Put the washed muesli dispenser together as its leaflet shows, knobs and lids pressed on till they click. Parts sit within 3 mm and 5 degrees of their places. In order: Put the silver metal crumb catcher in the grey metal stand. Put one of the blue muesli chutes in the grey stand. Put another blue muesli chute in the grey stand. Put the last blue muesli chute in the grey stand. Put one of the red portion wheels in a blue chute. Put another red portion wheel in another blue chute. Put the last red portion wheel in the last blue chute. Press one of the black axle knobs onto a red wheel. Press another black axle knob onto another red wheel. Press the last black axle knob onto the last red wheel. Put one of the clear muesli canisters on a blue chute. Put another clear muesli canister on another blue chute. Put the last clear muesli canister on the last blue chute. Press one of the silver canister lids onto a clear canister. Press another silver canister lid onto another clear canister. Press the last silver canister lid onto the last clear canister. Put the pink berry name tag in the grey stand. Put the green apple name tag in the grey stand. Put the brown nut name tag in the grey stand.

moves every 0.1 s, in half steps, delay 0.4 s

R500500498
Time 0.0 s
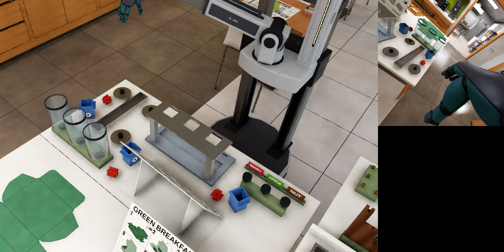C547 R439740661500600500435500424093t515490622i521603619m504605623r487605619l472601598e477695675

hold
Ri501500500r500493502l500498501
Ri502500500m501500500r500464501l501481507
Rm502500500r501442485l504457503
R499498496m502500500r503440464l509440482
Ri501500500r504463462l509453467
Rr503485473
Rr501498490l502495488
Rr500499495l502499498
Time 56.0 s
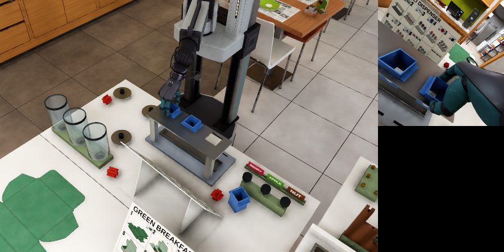C547 R495773527505600496438500421055t516513622i523584623m507582623r492528565l483531556e510724578

R498472500r500501503l500501507
R498472500i500499500r500501503
R498482500r500501503l500502505
Rr500501503l500501502
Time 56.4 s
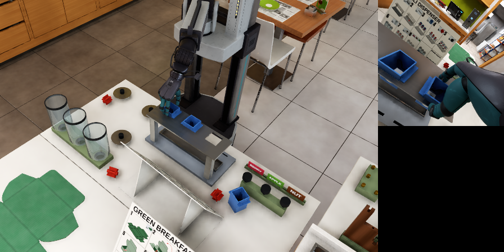C547 R495771527505600496438500421068t515506622i523590623m507589623r492529570l483531561e510722578

Rr500501503l500501502
Rl500501502
R498498498
R501486496l500500501
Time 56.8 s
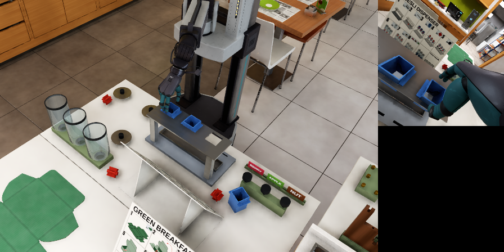C547 R495766527506600496438500421070t516505622i523590623m507589623r492531575l482532568e510718578

R509474491
R521466480
R530462473
R530464475
R521472480
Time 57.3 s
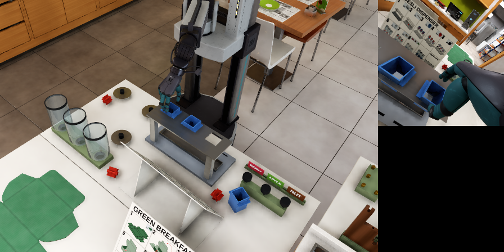C547 R495765526505600496438500421070t516505622i523590623m507589623r492532578l482533570e511717577

R509486491
hold
R498500500
hold
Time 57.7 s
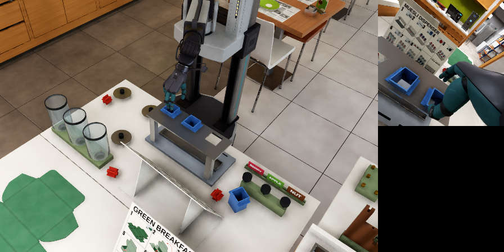C547 R500758522505600496438500421070t516505622i523590623m507590623r492532578l482532570e515711573

B500501500
B504507500
B509520500
B515533500
B521544500
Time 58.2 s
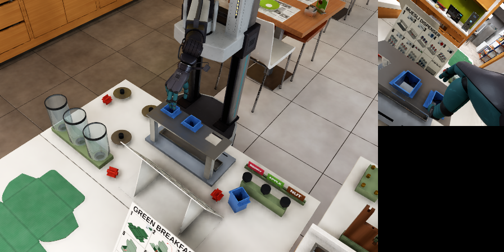C547 R503755521505600496438500421070t516505622i523590623m507590623r492532578l482532570e517710571

B524550500
B525552500
B524551500
B521544500
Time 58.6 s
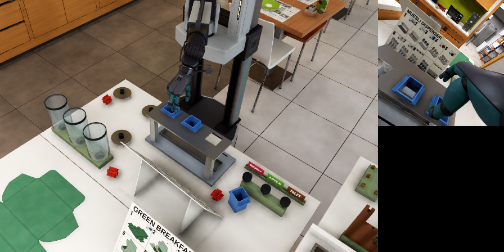C547 R505755516506600495438500421070t516505622i523590623m507590623r492532578l482532570e520710564

B516533500
B510520500
hold
hold
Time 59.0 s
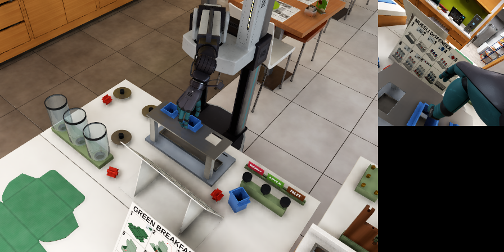C547 R516756492505600496438500421070t516505622i523590623m507590623r492532578l482532570e530710543

hold
hold
hold
R498500498
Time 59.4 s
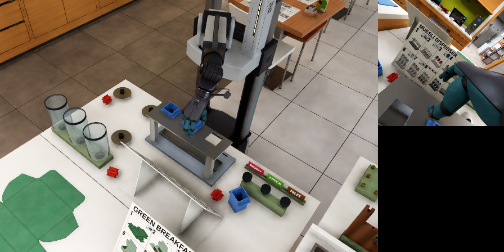C547 R520756482505600496438500421070t516505622i523590623m507590623r492532578l482532570e534710533

hold
hold
R512506486500506500500t499499500i500501500m500502500
R529514469502510500500
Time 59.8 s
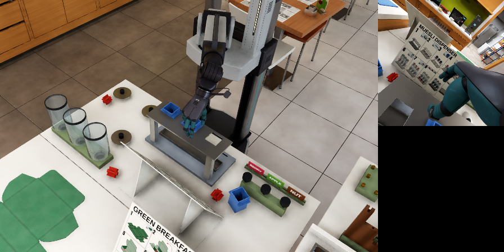C547 R521756482505600496438500421070t516505622i523590623m507590623r492532578l482532570e534710533

R549522450504514501500
R559530438504518501500
R566538431502518500500
R568542430502516500500
R566544433502516502500
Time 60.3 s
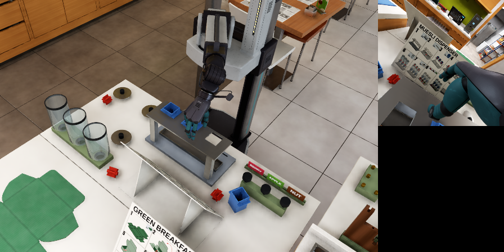C547 R524757479505600496435500424071t515505622i523591623m507591623r492532578l482532570e538711530

R566546433502518502500
R564550433500516502500
R565552435500516502500
R565552435500516500500
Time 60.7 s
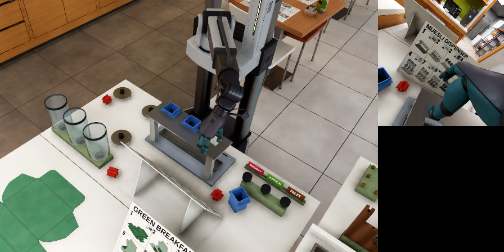C547 R537764466504600498426502432072t515504622i523591623m507591623r492532578l482532570e552716513

R561554438502516500500
R557560440502516502500
R554564447500514502500
R536558462500510502500
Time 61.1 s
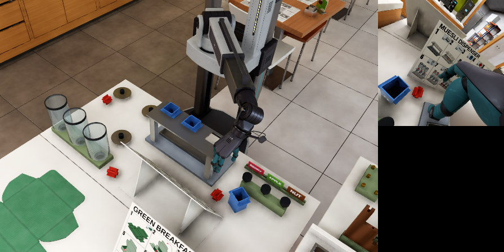C547 R550774453502600499420501441072t515504622i523591623m507591623r492532578l482532570e567725496

R519548479500506500500
R507528491
R500510498
hold
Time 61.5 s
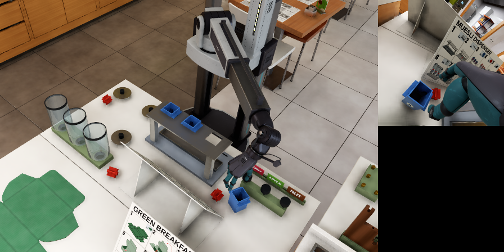C547 R564788439501600500412501452072t515504622i523591623m507591623r492532578l482532570e581736480

hold
R498498500
hold
hold
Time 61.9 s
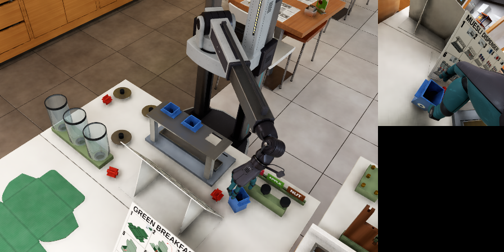C547 R567794436500600500411500454072t515504622i523591623m507591623r492532578l482532570e584742477

R500498498
hold
R498498500
R496498501500502500500
hold
R498506500t500504500i500496500m500497500
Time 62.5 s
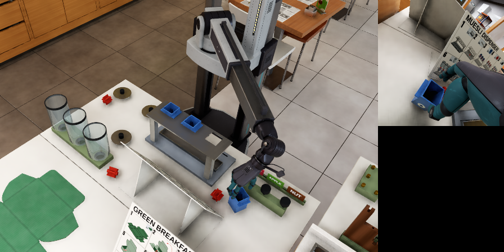C547 R568794436501600500411501454072t515504622i523591623m507591623r492532578l482532570e584742477

R496520501498500500500t500505500i500495500m500495500
R496530501i500494500
R496534501t500503500i500493500m500495500
R498528500i500493500m500495500
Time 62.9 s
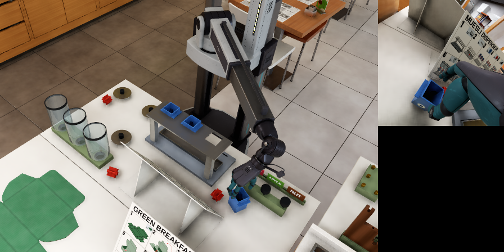C547 R567794436500600500411500455072t515505622i523590623m507591623r492532578l482532570e585741476

Rt500502500i500493500m500495500
Rt500502500i500494500m500495500
Rt500499500i500499500m500495500
Rm500495500
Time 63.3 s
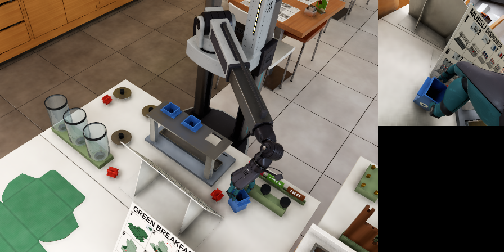C547 R567800436500600499411500455061t515509622i523583623m507586623r492532578l482532570e585746477

Rm500495500
R498500498t500506499i500498500m500498499r500500499
Rt501515498i500494500m500495499r500499497l501499498
Rt501522496i499490499m499491497r500499496l502499496
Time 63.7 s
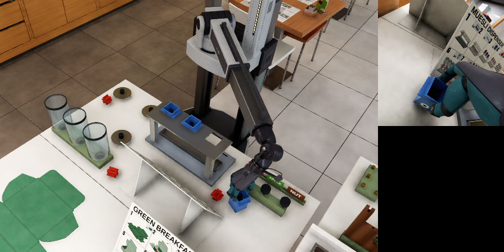C547 R567801436500600499411500455055t515509622i523579623m507579623r492532578l482532570e585748477

Rt501522496i499488499m499488497r500499496
Rt501520496m499487497r500499496l502499496
Rr500499496l501499496
Rr500499496l501499496
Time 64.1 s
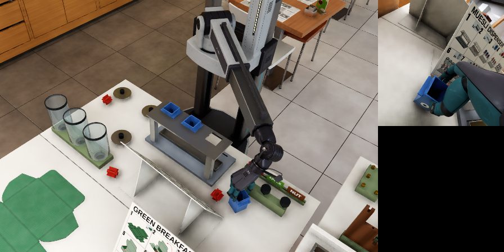C547 R567801436500600499411500455052t515512622i524579623m507579623r492531577l482532569e585748477

Rt500520496r500499496l501499496
Rm500488497r500499496l501500497
Rr500499496
Rr500499496l500501498
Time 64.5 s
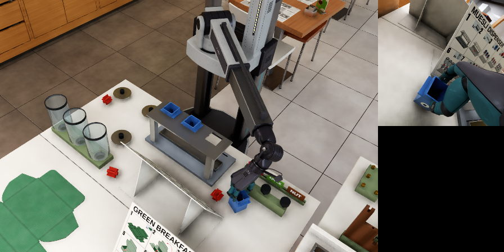C547 R567801436500600499411500455051t515513622i523579623m506578623r492530573l483531564e585748477

hold
Rr500500496l500501498
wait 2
R498480500
R496456503
R493426509500496502500
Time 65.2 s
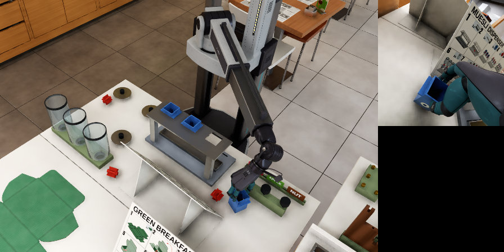C547 R567801436500600499411500455051t515513622i523578623m506578623r492528566l483531557e585748477

R491408518501492504500
R486400529499490504500
R484400539499488506500
R481402548501486506500
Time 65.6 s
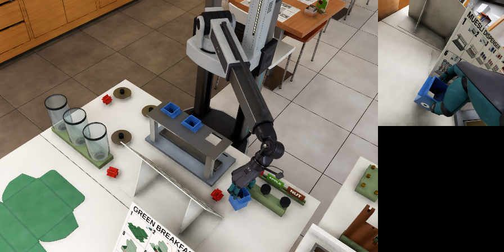C547 R567795437500600499411500455051t515513622i524578623m506578623r492528565l483531557e585744477

R480402554501486506500
R477410558501486506500
R474416565501484506500
R469426574501482506500r500500498
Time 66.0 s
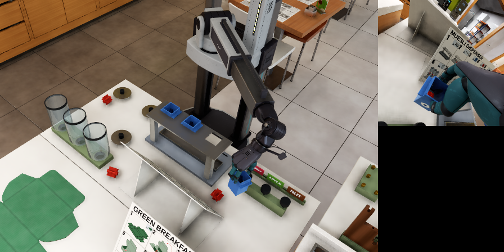C547 R565777442497600498414496449051t515513622i524578623m506578623r492528565l483531557e583728485

R462440581503482506500
R455460588503482508500
R450480593503482508500
R446496596501484506500
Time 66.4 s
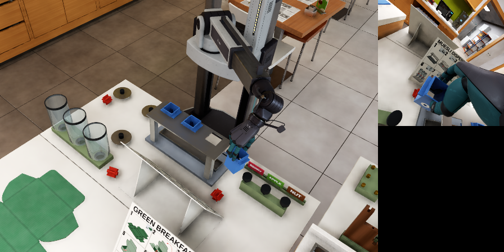C547 R560756456492600498422493438051t515513622i524578623m506578623r492528565l483531557e578712499

R446508592503484506500
R458518569503488506500
R472522543503492504500
R485516521
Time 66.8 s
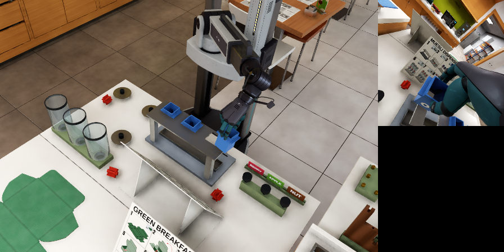C547 R551748475487599498431490428051t515513622i524578623m506578623r492528564l483531556e570706520

hold
hold
hold
R496508501
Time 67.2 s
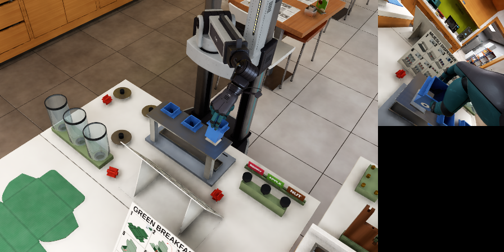C547 R543752488484599498438488423051t515513622i524578623m506578623r492528564l483531556e562709537

R496514501500502498500
R498514498
R500510498
R504506497
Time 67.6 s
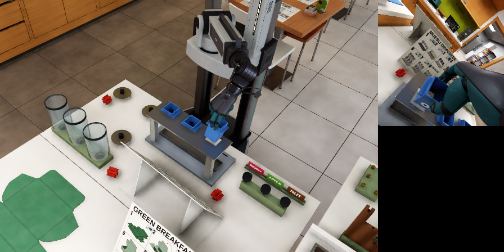C547 R543752489484599498438489423051t515513622i524578623m506578623r492528564l483531556e561710538

R505502495
R504500499500500498500
R501500504499500496500
R495504505501500492500
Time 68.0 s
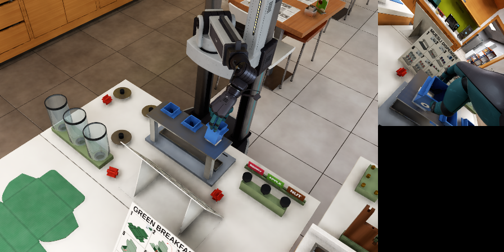C547 R543755489485599498437489423051t515513622i524578623m506578623r492528564l483531556e561712538

R488506500502500488500
R486510498502500488500
R486510498500500490500
hold
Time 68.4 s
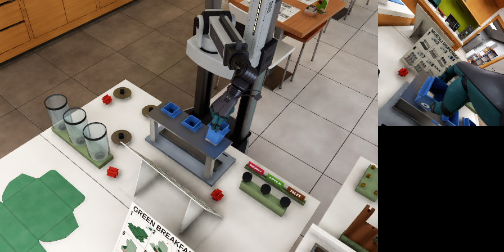C547 R545756489487599498437490423051t515513622i524578623m506578623r492528564l483531556e562712538

R496502501
hold
hold
R492516499501500496500
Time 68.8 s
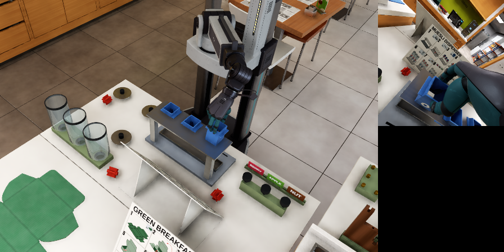C547 R543758489494600499436495423051t515513622i524578623m506578623r492528564l483531556e557712538

R488534498501500492500
R486548498500500490500
R490554500501500492500
R494548499
R496536499
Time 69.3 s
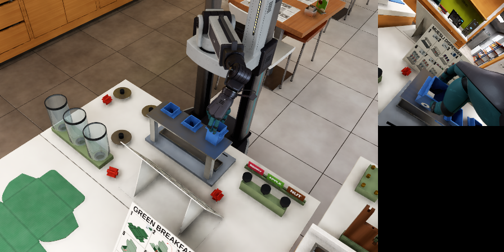C547 R542759489496600499436496423051t515513622i524578623m506578623r492528564l483531556e557713538

R496518501
hold
hold
hold
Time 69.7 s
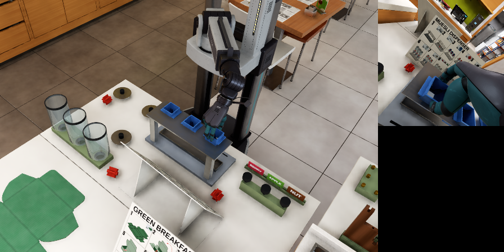C547 R541770488501600499436500423051t515513622i524578623m506578623r492528564l483531556e553721537

Rt500511499i499494500m500494499r500500499
Rt501500500i500501500m500501500r500500499
Rt500499500r499500500
Rr499500500
R498498498t500499500i500501500m500501500r500500499
Rr501500500
R498496500t500495499i500505500m500505500l500500501
R498494500t500492499i500509500m500509500r499501505l500500502
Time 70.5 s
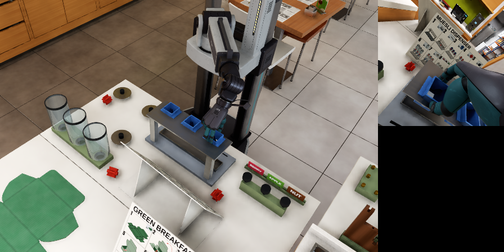C547 R541772488501600499436500423054t515511623i524580623m507580623r492528565l483531556e553723537

R496486501t500494499r499501506l499500508
R496478501t500499500l499501510
R496472501t500502500r499502508l500500506
R498472498l500501502
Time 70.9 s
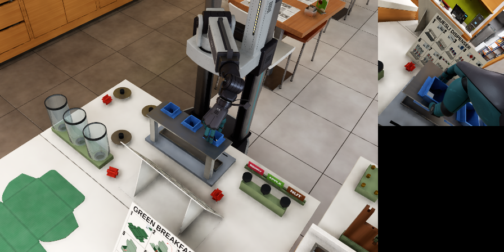C547 R541772488501600499436500423061t515508622i524583623m507583623r493528565l483531557e553723537

R498482498r500501503l500501502
Rr500501502l500501505
hold
hold
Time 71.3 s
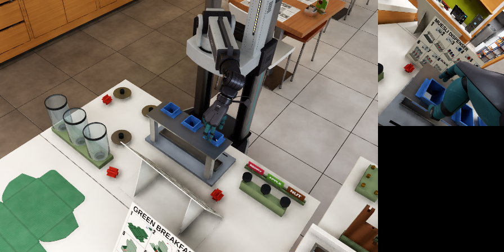C547 R541767489501600499436500423070t515505622i524589623m507589623r491530574l482531566e553719538

R483486505502506500500t500503500i500498500m500497500
R465474512502516502500t500506500i500495500m500493500
R437470524503526504500t500509500i500492500m500490500
R414472534505532505500t500510500i500490500m500489500
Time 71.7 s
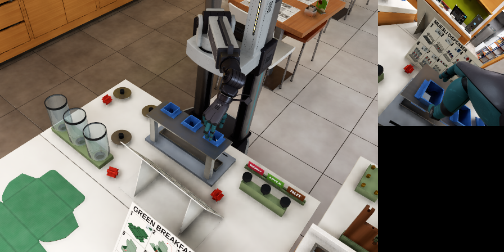C547 R541765488501600499436500423069t515505622i524589623m507589623r491532578l482532570e553718537

R399476538507534507500t500508500i500489500m500489500
R397484539507534507500t500506500i500489500m500489500
R395492541507532507500t500505500i500489500m500489500
R394496543507532507500t500505500i500489500
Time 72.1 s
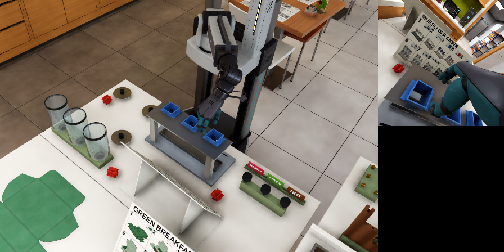C547 R532760492499600501426500433055t515512622i524583623m507581623r491532578l482532570e550714538

R396502545507532505500t500506500i500495500m500494500
R398506547505530505500t500508500i500495500m500496500
R398510547505530507500t500509500
R398514549505528507500t500502499i500496499m500498499
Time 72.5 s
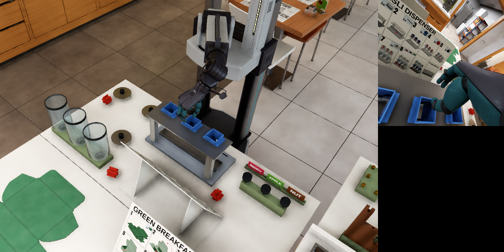C547 R510757501496600506412499452032t515521622i524569623m507567623r491532578l482532570e539711539

R399518553503528508500t501508498i499494499m499495498r500499497l501500499
R401522554503528506500t500502500i501500500m500499500r500499500l500500501
R404524556501526506500t500503501i500502501m500501501
R406528558501526506500t500503500i500501500m500499500r500500499l500500501
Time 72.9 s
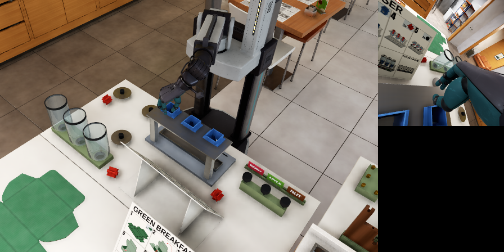C547 R489759511494599510404498472018t515529622i524562623m507562623r491532578l482532570e525712541

R408532559501526506500t500501500i500501500m500501500r500500499l500501501
R410534561501524506500
R413536565499524506500
R418538568499524508500
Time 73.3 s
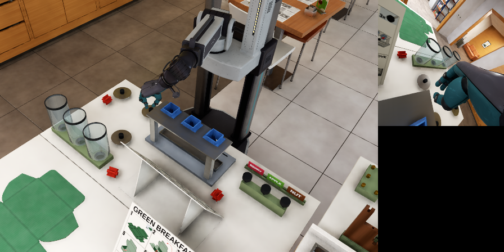C547 R469763522493599512401494491013t515533622i524561623m506561623r491531578l482532570e511717544

R420540571499524508500
R425542573497524509500
R427544574497524509500
R431548576497522509500
